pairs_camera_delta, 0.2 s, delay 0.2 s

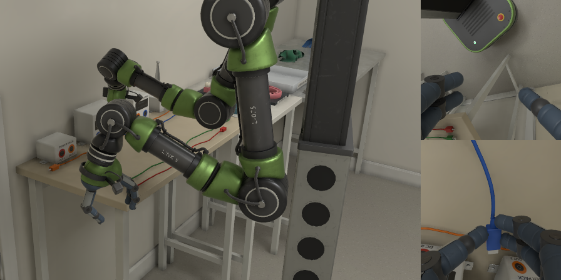R -314 -38 1792, -13 95 30, -13 28 -95, 8, tips 0 -11 144, 12 12 146, -12 16 147. L -218 159 1255, 16 78 60, -83 44 -34, 59, tips 0 39 145, 12 -37 147, -12 -37 147. Base. Camera 769, 5 -92 -39

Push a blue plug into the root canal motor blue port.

R: position x=-14 y=+25 z=+72 rotation rx=-1.5 ry=+12.9 rz=+5.3 grip=-8 thumb thumb_x=+0 thumb_y=+15 thumb_z=-7 index index_x=+0 index_y=-12 index_z=-5 middle middle_x=+0 middle_y=-14 middle_z=-5 | L: position x=+0 y=+0 z=+0 grip=+1 thumb thumb_x=+0 thumb_y=+0 thumb_z=+0 index index_x=+0 index_y=+0 index_z=+0 middle middle_x=+0 middle_y=+0 middle_z=+0 | base forward=+0 left=+0 turn_left=+0.0
